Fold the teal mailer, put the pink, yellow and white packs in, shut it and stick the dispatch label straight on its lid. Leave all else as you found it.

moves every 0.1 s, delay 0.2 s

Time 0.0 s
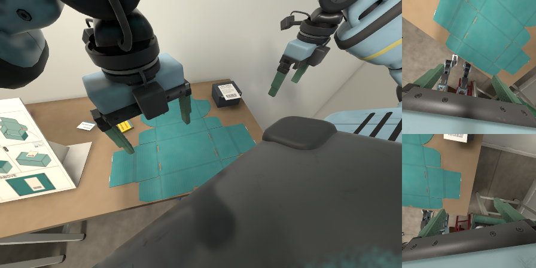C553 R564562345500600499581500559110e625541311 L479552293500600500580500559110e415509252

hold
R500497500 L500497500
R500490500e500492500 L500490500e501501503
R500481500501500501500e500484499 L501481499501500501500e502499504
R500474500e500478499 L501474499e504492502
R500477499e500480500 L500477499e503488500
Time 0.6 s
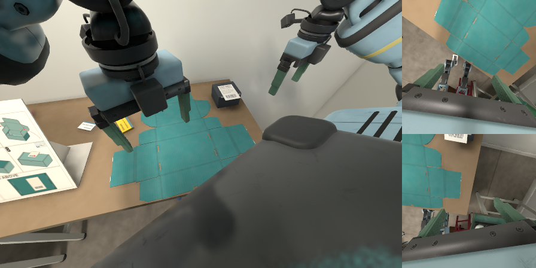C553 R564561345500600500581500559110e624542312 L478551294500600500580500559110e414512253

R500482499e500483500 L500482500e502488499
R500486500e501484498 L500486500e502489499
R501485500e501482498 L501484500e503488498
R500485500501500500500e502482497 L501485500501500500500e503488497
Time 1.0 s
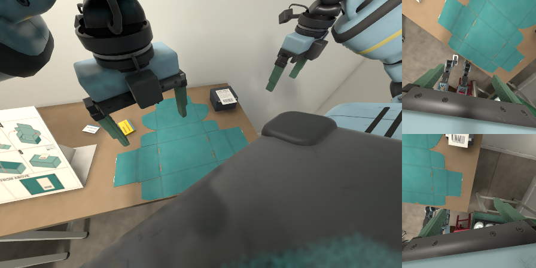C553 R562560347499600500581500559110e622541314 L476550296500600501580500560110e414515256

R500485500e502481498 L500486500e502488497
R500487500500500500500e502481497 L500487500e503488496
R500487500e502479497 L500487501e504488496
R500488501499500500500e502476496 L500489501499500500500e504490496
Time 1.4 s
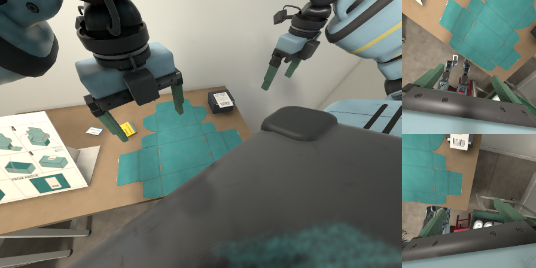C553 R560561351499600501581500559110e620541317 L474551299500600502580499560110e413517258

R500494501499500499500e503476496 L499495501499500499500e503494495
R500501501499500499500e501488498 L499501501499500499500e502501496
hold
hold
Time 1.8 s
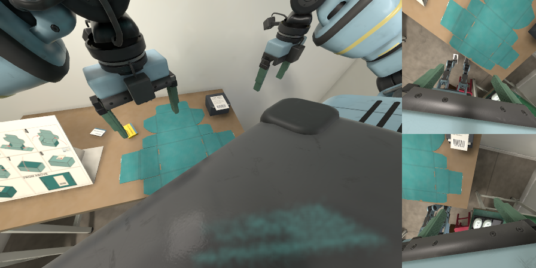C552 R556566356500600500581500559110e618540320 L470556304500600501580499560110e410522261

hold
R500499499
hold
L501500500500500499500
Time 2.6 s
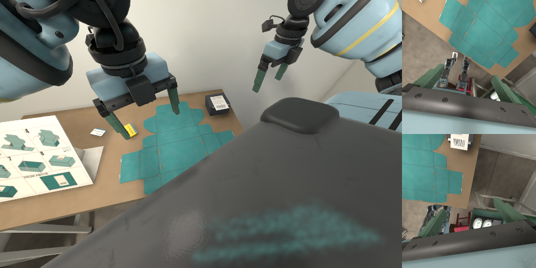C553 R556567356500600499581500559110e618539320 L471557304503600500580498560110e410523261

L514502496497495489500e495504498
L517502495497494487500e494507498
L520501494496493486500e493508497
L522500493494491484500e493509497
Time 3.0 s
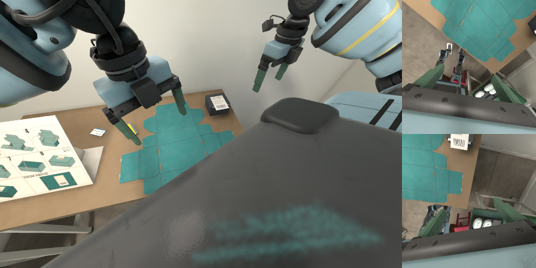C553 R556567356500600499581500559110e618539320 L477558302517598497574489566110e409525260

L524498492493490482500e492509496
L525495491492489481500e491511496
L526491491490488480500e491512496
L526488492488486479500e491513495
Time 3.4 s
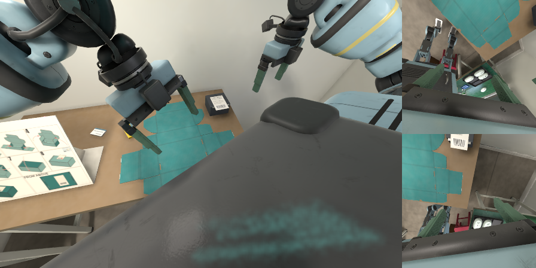C553 R556567356500600499581500559110e618539320 L487558299542591493560478577110e406528259

L525484493486485477500e490514494
L524480494483484476500e489515493
L521478496480483476500e489516493
L518473498478483475500e489516492
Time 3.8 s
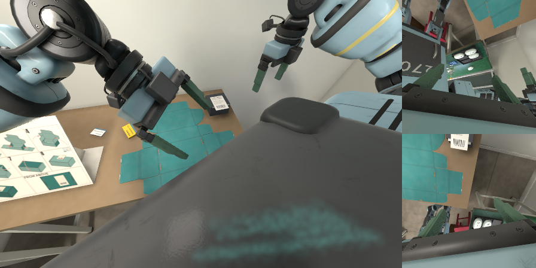C553 R556567356500600499581500559110e618539320 L498552296570570490535479591110e402533257

L514471502476482474500e489518491
L509468506474482474500e489518491
L504467510471482474500e489518490
L498469515469482473500e490520489
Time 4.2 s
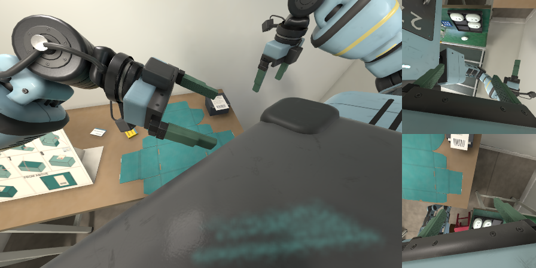C553 R556567356500600499581500559110e618539320 L505542296591540492508500600110e397540254

L491471520467481473500e490520488
L484476525465482473500e490520487
L478482529463483472500e491520487
L473488531462483472500
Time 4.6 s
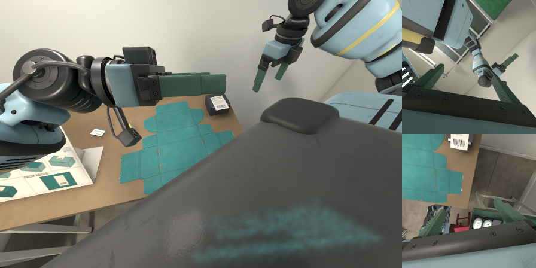C553 R556567356500600499581500559110e618539320 L503527303599497514490552585110e393548249

L468498533461483472500
L464506533461483472500
L461516532460483472500
L459526529460483473500
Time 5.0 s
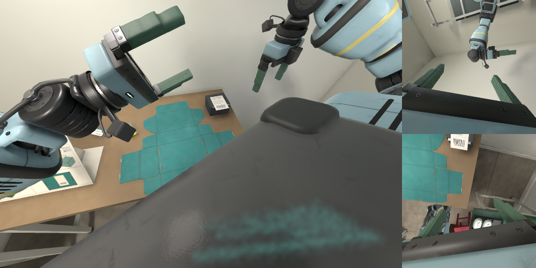C553 R556567356500600499581500559110e618539320 L493523315587476542502589546110e389556243

L459537525460483474500
L459545520461483474500
L460552513462483475500
L462558505462482476500e495513483
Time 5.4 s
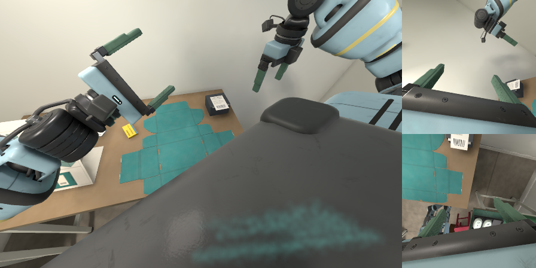C553 R556567356500600499581500559110e618539320 L475534328562481576537593493110e386563236

L465562497462481478500e495510484
L469564489463481480500e496511484
R500500500 L472565481465482481500e496511484
L475564473466482483500
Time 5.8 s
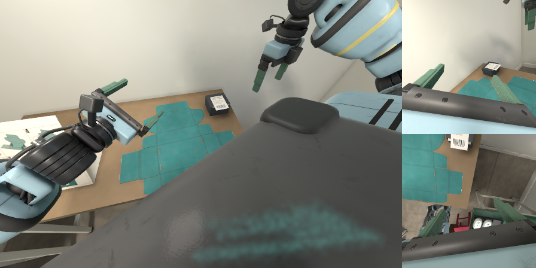C553 R556567356500600500581500559110e618539320 L457563330534517592576552462110e384570228

L478562467467482486500
L481556462468482489500
L484552457469483490500
L486547454471483492500
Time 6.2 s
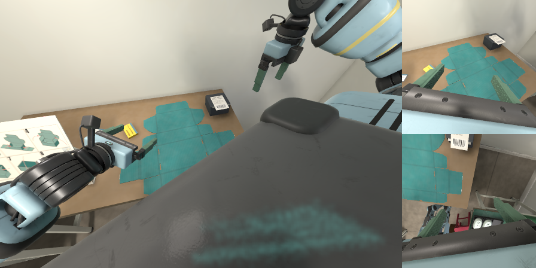C553 R556566356500600500581500559110e618539320 L446590317519555581595512470110e382575220

L488541452473484495500
L490535452474486496500
L491529453476487497500
L492524454478489499500
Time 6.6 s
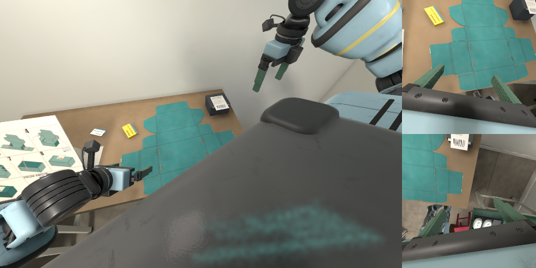C553 R556566356500600500581500559110e618539320 L441610296510583555600493494110e381578214

L493520457480490500500
L494516460482491500500
L495511464484492501500e501505492
L495508468486494502500e502505493
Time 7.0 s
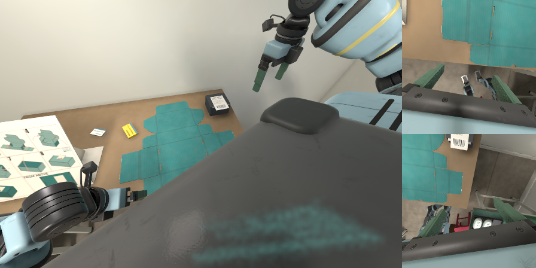C553 R556566356500600499581500559110e618539320 L438620276505596527599491514110e381579209

L496507473488495501500
L496505478490496501500
L497503482492497501500
L498502486494498501500
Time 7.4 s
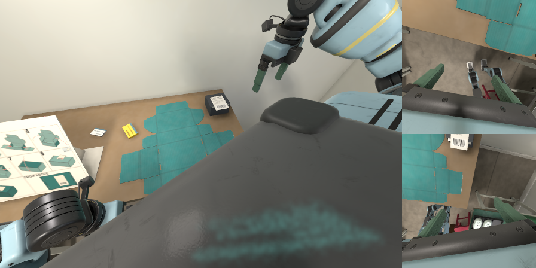C553 R556567356500600499581500559110e618539320 L435624263502600508597496524110e381581205

L499501491496498501500
hold
hold
hold
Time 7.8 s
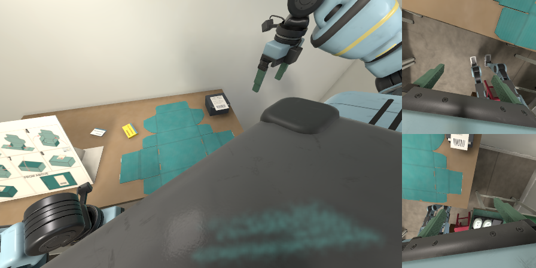C553 R556567356500600499581500559110e618539320 L435624257500600500596500528110e381581204

hold
R500501500500501500500
R501504501500502500500
R502507501499503500500
R503510501499504501500
R503513502499505501500
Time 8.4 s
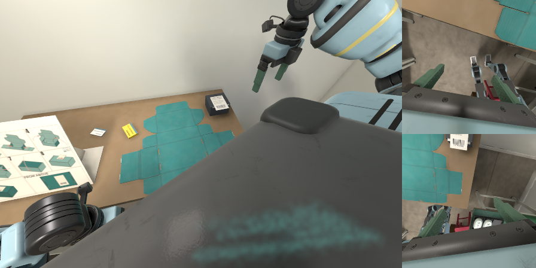C553 R556567356500600499582500558110e618540320 L435624258500600500596500528110e381581204

R503516502499505501500e501514497
R502518502498506501500e500518498
R500521501498507501500e499520499
R498523501498507501500e500519498
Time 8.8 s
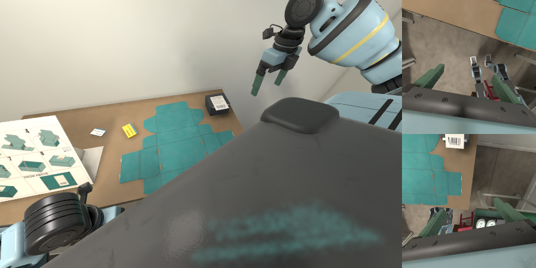C553 R557573357499600498585502552110e619544318 L435624258500600500596500528110e381581204

R496527500498507502500e498523498
R493528499498507502500e496526499
R489529498497507502500e493527501
R485531497497506502500e490528502
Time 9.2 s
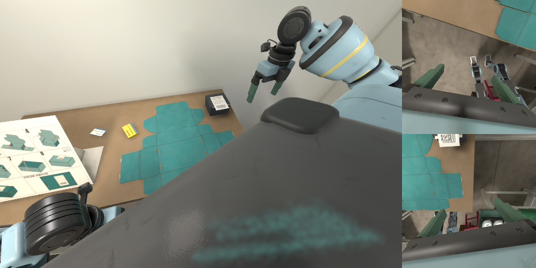C553 R557583357496600495590506542110e619553318 L435624257500600500596500528110e381581204

R480531497497505502500e487529503
R475531495497504502500e483529505
R469530494498503502500e480528507
R465528492499502501500e478527508
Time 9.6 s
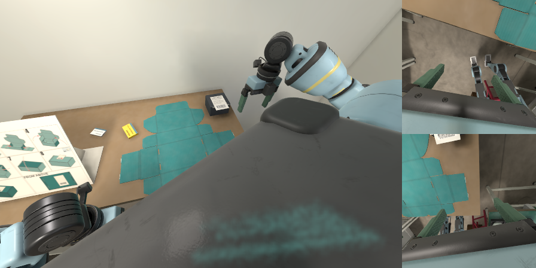C553 R550596356493599491594510534110e614565319 L435624258500600500596500528110e381581204

R461526490499501501500e474525509
R457523489e472523510
R455520488500499502500e470520511
R453518486501497502500e468518511
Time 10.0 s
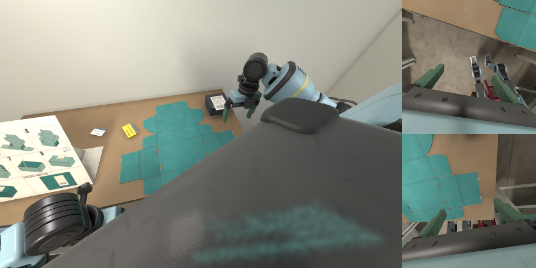C553 R535608352491599488594512531110e604577322 L435624257500600500596500528110e381581204

R451513485503496501500e465514512
R451510484504496501500e464510512
R453508483504496501500e464507512
R455505483505495501500e464505512
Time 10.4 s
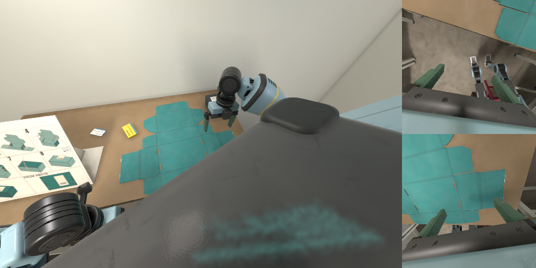C553 R514616346490599490593513534110e590585327 L435624258500600500596500528110e381581204

R457502483506494501500e464502511
R459500482507494501500e465499510
R462498482507494501500e467496509
R466498483507495501500e469495508
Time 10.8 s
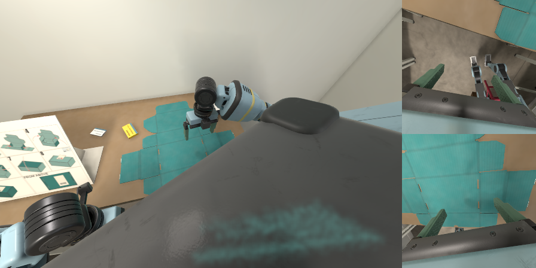C553 R495618338490599497590511542110e574587332 L435624257500600500596500528110e381581204

R470498485507495501500e472494508
R474498486507495501500e474493507
R477497487507495501500e477493505
R481496489506496501500e480492504
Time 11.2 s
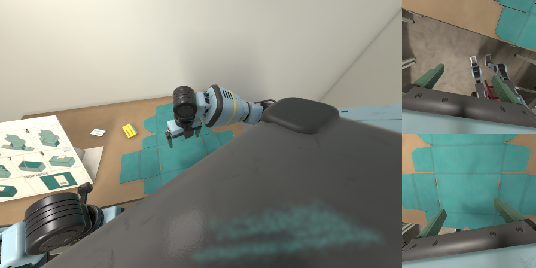C553 R480618331489599507586506550110e560585336 L435624257500600500596500528110e381581204

R484497491505496501500e483493503
R487498493505497501500e486494503
R490499494504498500500e489495502
R493499495503498500500e492497501
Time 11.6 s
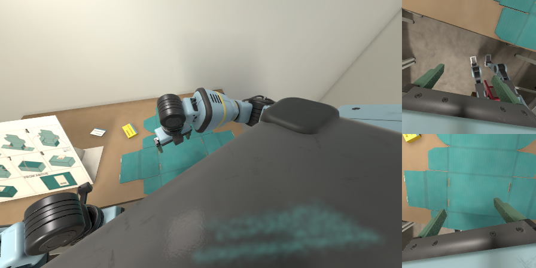C553 R471617326487598515583502556110e551582338 L435624258500600500596500528110e381581204

R496499498e496498501
R499500499
hold
hold
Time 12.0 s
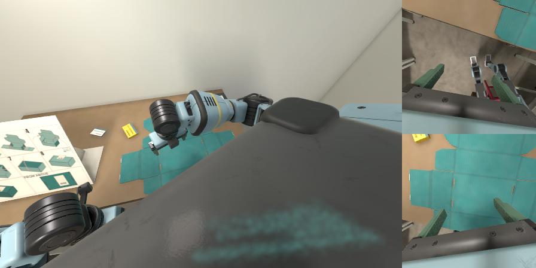C553 R468616324486597520581500559110e547580339 L435624257500600500596500528110e381581204

hold
B500500497
R500500500 B501500487
B501500471
B502501454
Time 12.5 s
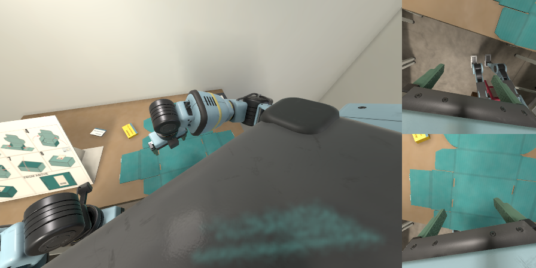C553 R468616324486597520581500559110e547580339 L435624257500600500596500528110e381581204

L500500500 B502501442
B502501436
B503500435
B503500439
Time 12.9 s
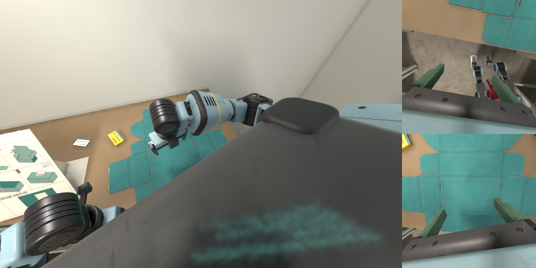C553 R468616324486597520581500559110e549580338 L435624257500600500596500528110e380581207

B502501448
B501501462
B501500478
hold
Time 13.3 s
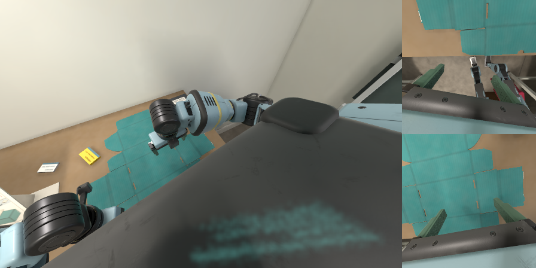C553 R468616324486597519581500559110e547580338 L435624257500600500596500528110e381581204

hold
hold
hold
hold
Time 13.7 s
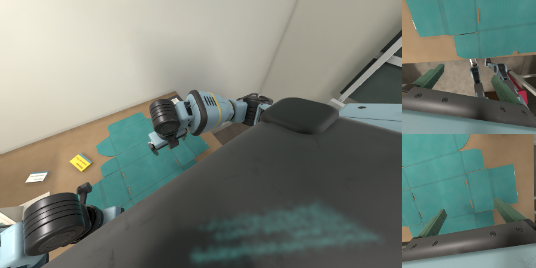C553 R468616324486597520581500559110e546580339 L435624257500600500596500528110e381581204

hold
R491511503497500498500
R481523506495500496500
R473532508493500495500
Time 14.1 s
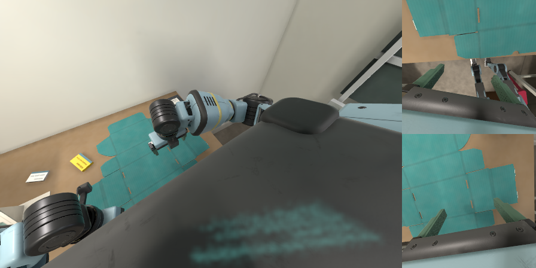C553 R468616324486597520581500559110e547580339 L435624257500600500596500528110e381581204

R469536509492500495500 L499502500
R469538509491500494500 L499514501499500500500
R471538509492499494500 L498529502498500499500
R478533507495499496500 L498538503497500499500
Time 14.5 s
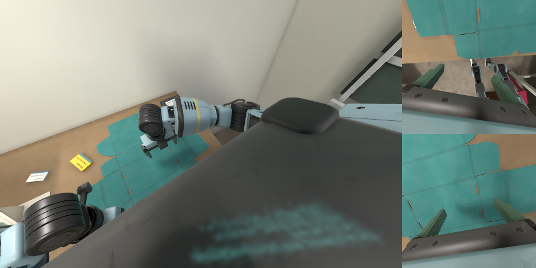C553 R456631328495600508581500559110e537583335 L435625257500600500596500528110e381581204

R487527505497500497500 L497539503497500499500
R494522502 L498532502498500499500
R498518500501500499500 L498522502
R500515500 L497512505500500500500
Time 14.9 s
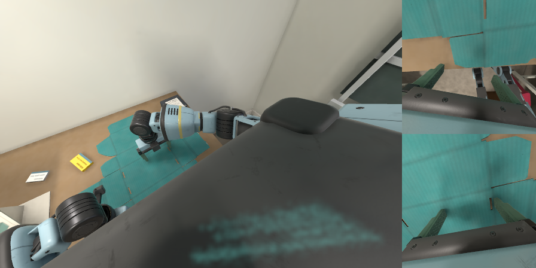C553 R447644331501600500581499559109e525586329 L433641258501600495596500528110e383586202

L494505508
R501515500 L493501509
L492501510
hold
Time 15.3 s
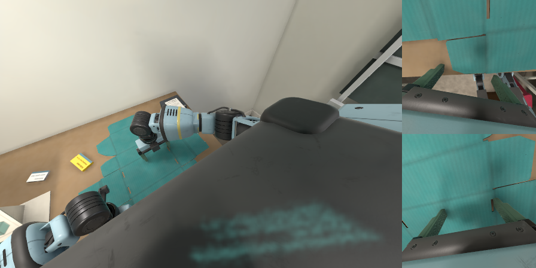C552 R446645332500600500581500559109e523586329 L432646260501600494596501528110e384588203

L494500508
L494498507
L494496507
L494492507
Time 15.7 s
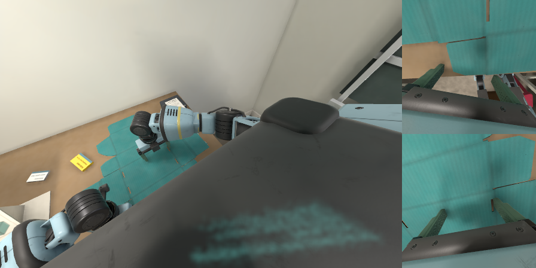C552 R446644331500600501581500559109e523586329 L431645261501600493596501527110e384588204

L494487507
L495484507
L494484508
L493483509
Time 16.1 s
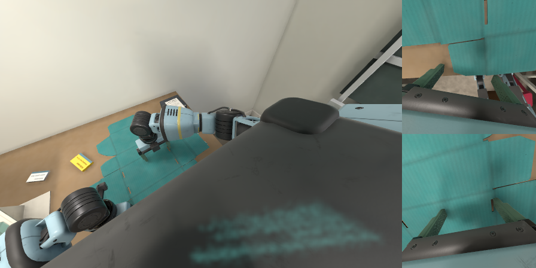C552 R446644331500600500581500559109e523586329 L431642261502600494597500526110e383587204

L495484505e495491505
L500488499501499500500
L505495492502500501500
L507509489502500501500
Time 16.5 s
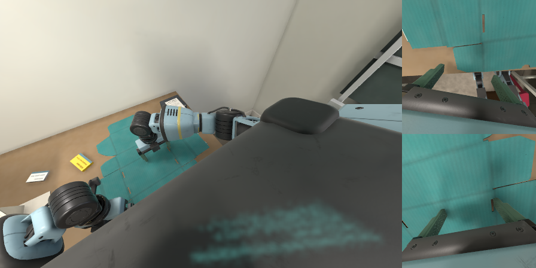C552 R446644331500600500581500559109e523586329 L429635264501600495596500528110e382584205

L507521491502500500500
L503526496502500500500
L499524500502500500500
L495515506502500500500
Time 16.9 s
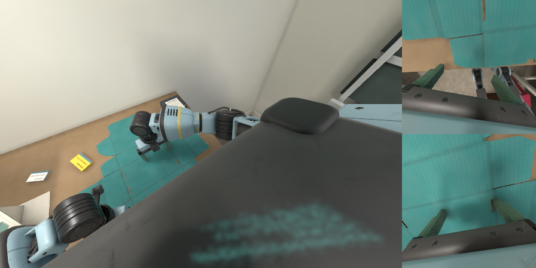C552 R446644331500600500581500559109e523586329 L433640259500600498596500528110e382586202

L492505511502500501500
L493500510502500501500
L496498505503499500500
L496493504506496501500
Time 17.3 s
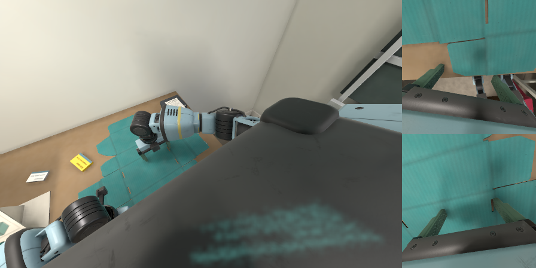C552 R446644331500600500581500559109e523586329 L431645261499600501596500527110e383588201

L496488504509493503500
L495485505512491505500
L494482508515490506500
L490479514516489506500
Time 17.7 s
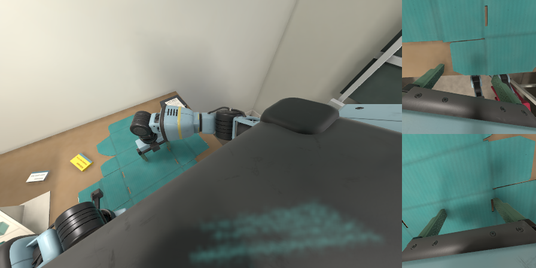C552 R446644331500600500581500559109e523586329 L431642261496599510595500532110e383587198

L489479515515490506500
L488484517514490506500e499498499
L486489519513490506500
L484495522511489506500
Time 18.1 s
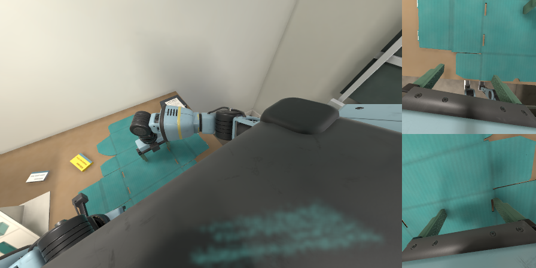C552 R446644331500600500581500559109e523586329 L428633266484594531589500545110e382587195

L483501524508490505500
L482507525504494503500
L482512524501497501500
L485515521
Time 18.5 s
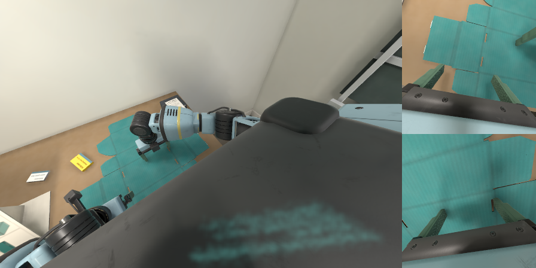C552 R446644331500600500581500559109e523586329 L421632275471587540582500558110e383588197

L489515516e500500505
L493511509
L496506505
hold
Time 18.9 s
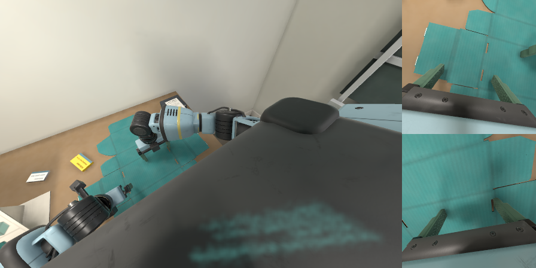C552 R446644331500600500581500559109e523586329 L416638283470587540581500559110e384589200

hold
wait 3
L498502501
hold
L498502502
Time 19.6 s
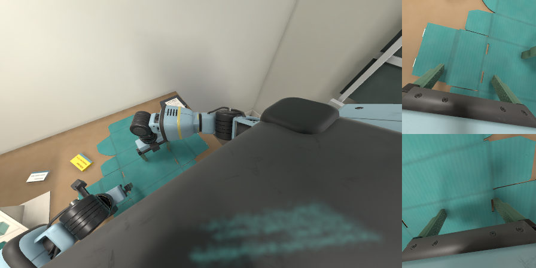C552 R446644331500600500581500559109e523586329 L415638283470587540581500559110e384589201

hold
hold
L501498497497503498500
L504496492494506496500
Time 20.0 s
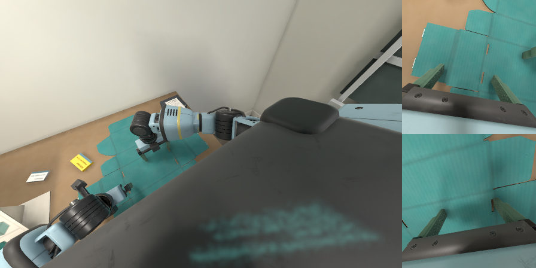C552 R446644331500600500581500559109e523586329 L415639284470587540581500559110e384589201

L506494489491508495500
L508493486488509493500
L510495484487509493500
L511498483487509493500
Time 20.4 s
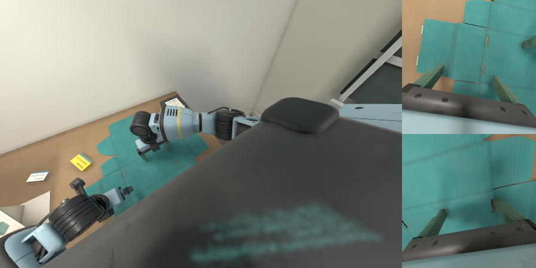C552 R446644331500600500581500559109e523586329 L417636279479592534586501551110e383587200

L513504481486509493500
L514508478486509494500
L516511477486508495500e501501505
L517512477486508495500e502502506
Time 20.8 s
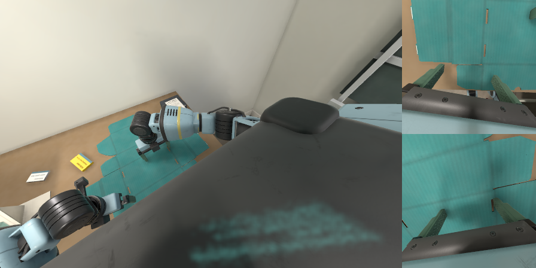C552 R446644331500600500581500559109e523586329 L422636272491598519591500540110e381584201

L514511480488507495500
L511509484490505496500
L506506491494503498500
hold
